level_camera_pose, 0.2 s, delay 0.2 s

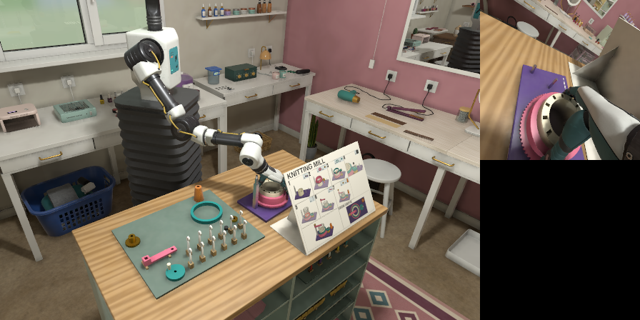R 150 815 1144, -1 100 3, 98 0 22, 96, tips 16 -23 118, 21 113 120, 4 113 121, -12 110 120, -27 105 102. Base. Camera 1672, 1 51 86, 100 -2 0
R538704536499600503598500522096t500500500i500500500m500500500r500500500l500500500 B500500500

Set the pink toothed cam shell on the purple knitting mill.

R537705536t498513504i498482505m501492502r501497501l500502500
